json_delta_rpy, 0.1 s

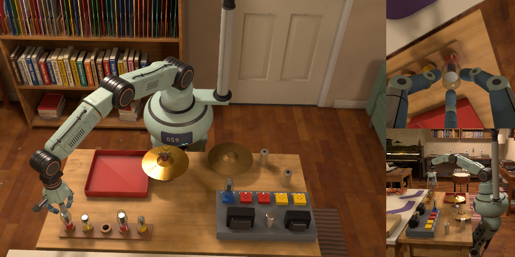R 556 -385 134, 0 1 -100, -84 -54 0, 33, tips 0 -24 147, 21 12 147, -22 13 147. Base. Camera 1436 106 1348, -74 -2 -67, -2 100 0

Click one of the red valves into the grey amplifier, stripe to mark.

{"arm": {"position": {"x": 0.3, "y": 0.2, "z": -4.0}, "rotation": {"roll": 0.0, "pitch": 0.0, "yaw": -0.8}, "grip": 0.09, "thumb": {"thumb_x": 0.0, "thumb_y": -1.2, "thumb_z": 0.0}, "index": {"index_x": 1.2, "index_y": 0.5, "index_z": -0.4}}}
